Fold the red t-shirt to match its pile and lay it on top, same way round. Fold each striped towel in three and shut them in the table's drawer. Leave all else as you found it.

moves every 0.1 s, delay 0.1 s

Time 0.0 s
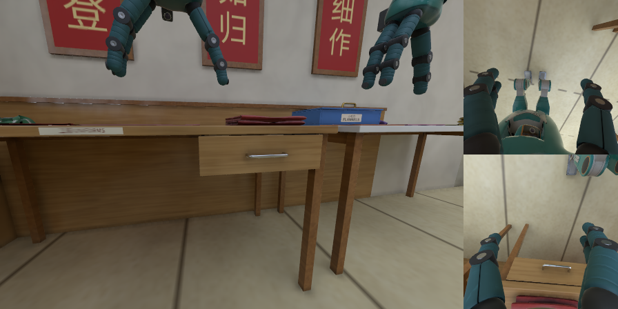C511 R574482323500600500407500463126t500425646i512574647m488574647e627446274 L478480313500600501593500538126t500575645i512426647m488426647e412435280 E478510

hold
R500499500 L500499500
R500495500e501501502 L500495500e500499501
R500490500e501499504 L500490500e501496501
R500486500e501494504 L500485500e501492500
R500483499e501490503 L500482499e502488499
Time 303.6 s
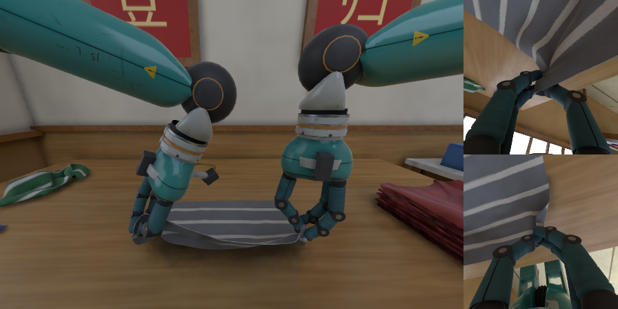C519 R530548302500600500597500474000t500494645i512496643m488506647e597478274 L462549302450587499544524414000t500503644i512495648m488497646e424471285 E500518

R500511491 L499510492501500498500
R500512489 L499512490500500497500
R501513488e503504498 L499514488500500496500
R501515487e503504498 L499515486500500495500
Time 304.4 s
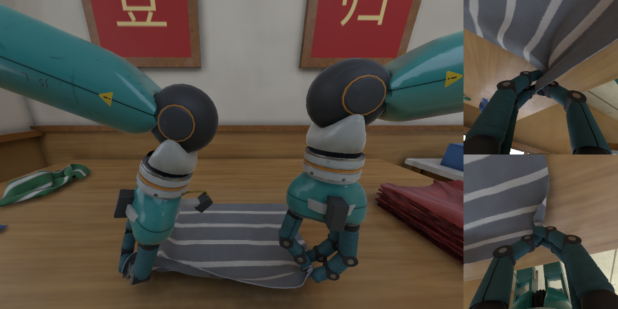C519 R530559293500600500597500474000t500494645i512496643m488506647e599483273 L462559293460591501546521413000t500503644i512495648m488497646e417477283 E500518

R501511485501499500500 L499511485500500495500
R501510486 L499510486500500495500
R501509488 L499507488500500496500
R501506491 L499505491500500497500
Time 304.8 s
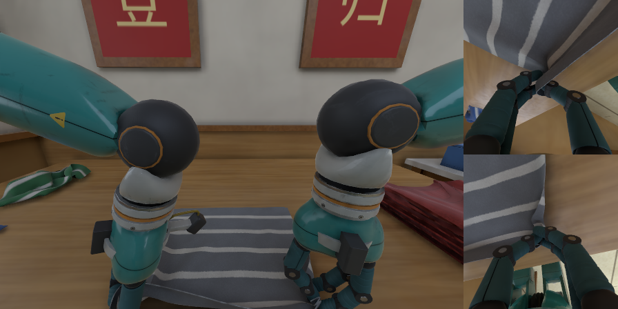C519 R530565286500600501597500475000t500494645i512496643m488506647e600486272 L462564286466594501547517413000t500503644i512495648m488497646e413480282 E500518

R500503495 L500503495
hold
R500500500
hold
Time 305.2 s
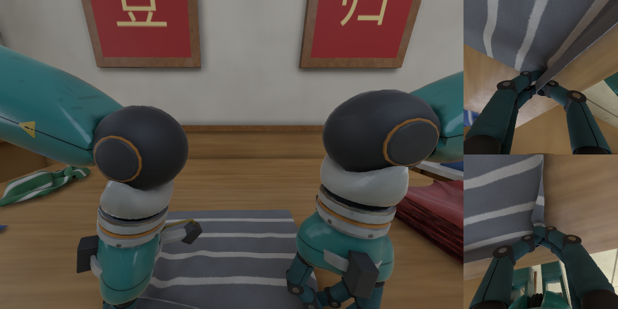C519 R530566284500600501597500475000t500494645i512496643m488506647e600487271 L462566283469595501547516413000t500503644i512495648m488497646e411481281 E500518

L500500500
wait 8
R501500500500501501500t500505496i500502500m500493496 Lt500483490i500517490m500513493
Rt500493500i500516503m500506499 Lt500503497i500499496m500495498
R501501500t500482501i500522503m500517500 L500500499499500500500t500520501i500483498m500480500
R501500500499500500500t500480502i500527503m500519500 Lt500524502i500480499m500478501
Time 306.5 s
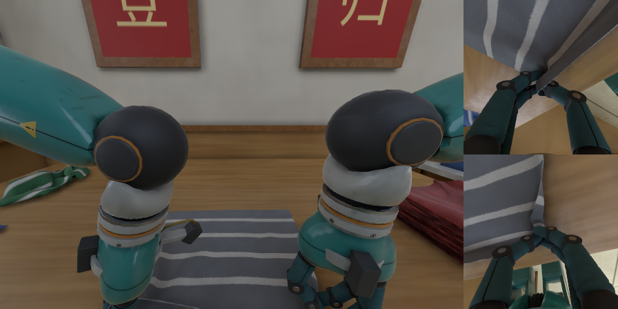C519 R531566284500600501597501474000t500493644i512498643m488507647e601487271 L462566283469595501547516413000t500503644i512494647m488497646e411481281 E500518

R502500500t500484501i500520501m500516500 L499500499t500524503i500480501m500478502
R503500500t500493500m500508500 L499500498t500511501i500490501m500490501
R504500499t500498500m500503500 L498500497t500503500
R505500498 L497501496t500499500
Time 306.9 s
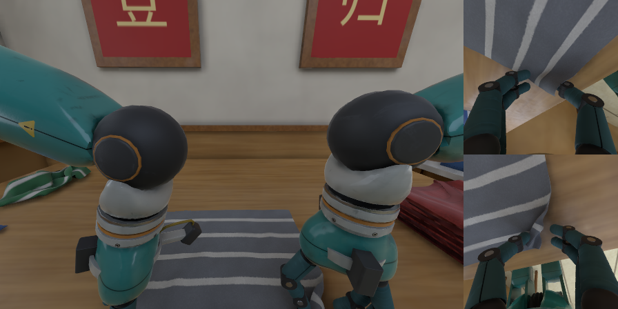C519 R532566284500600500597500474034t500473645i512524646m488525646e602487270 L462566283469595500547515413037t500528646i512475647m488474647e411481281 E500518

R507500497 L496501495m500501500
R510501496 L494500494t500499500
R511501496 L493500493
R511500495 L493500492
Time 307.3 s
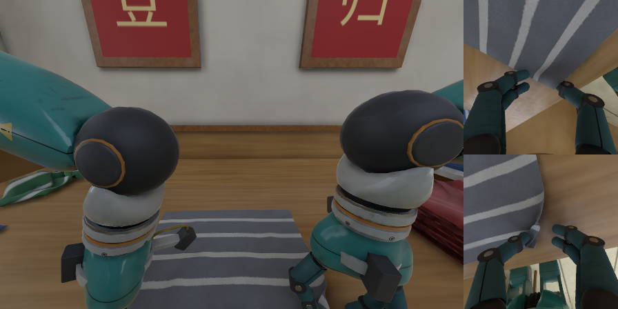C519 R535566282500600500597500474035t500473646i512526646m488525647e605487269 L460566281469595500547515413036t500527645i512474647m488474647e409481280 E500518

R511500495 L493500492
R510501496 L493500493
R509500496 L493500493
R508496496 L493496493
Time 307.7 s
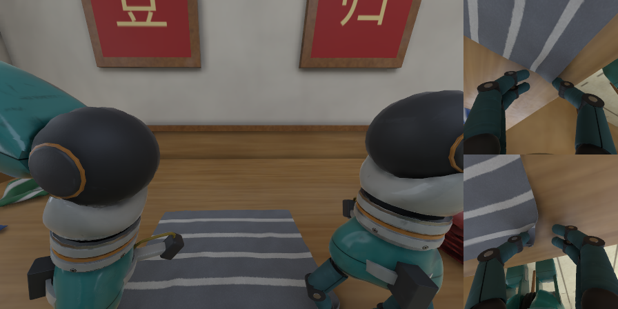C519 R539567280500600500597500474035t500473646i512526646m488525647e609486266 L457566277469595500547515413036t500527645i512474647m488475647e406481279 E500518

R508491497 L493492493
R506487497 L494488495500499500500
R504484498 L495486496500498499500
R501484499500499500500 L496485499501495496500
